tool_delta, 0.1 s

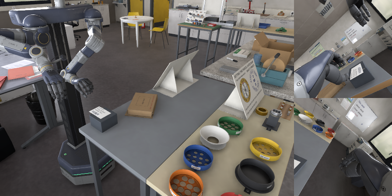R -396 465 810, 19 97 -18, 67 -26 -69, 0, tips 14 48 122, 21 52 126, 5 49 125, -12 51 122, -27 53 109. L -364 577 1034, 57 67 -48, -51 74 44, 30, tips 15 -24 125, 21 -69 125, 4 -70 125, -13 -70 121, -27 -72 109. Base. Camera 730, 0 50 86, 100 -1 0

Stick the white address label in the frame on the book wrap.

R500501501500500500501t504522488i498483492m500493496r500500500l500500500 L501506509501500500501t500500500i500500500m500500500r500500500l500499500 B500500500
